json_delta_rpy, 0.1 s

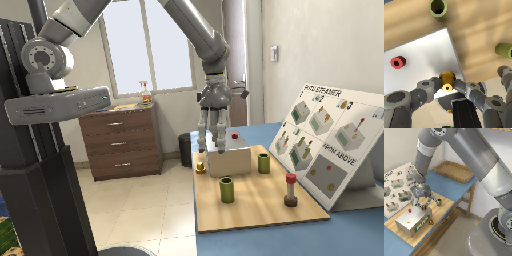R 576 43 941, 0 0 -100, -23 -97 0, 20, tips 0 -23 176, 30 95 177, 0 19 177, -30 95 176. Base. Camera 612 -682 1179, -16 95 -26, 98 14 -11

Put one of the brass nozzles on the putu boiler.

{"arm": {"rotation": {"roll": 0.0, "pitch": 0.2, "yaw": -12.4}, "grip": 0.03}}
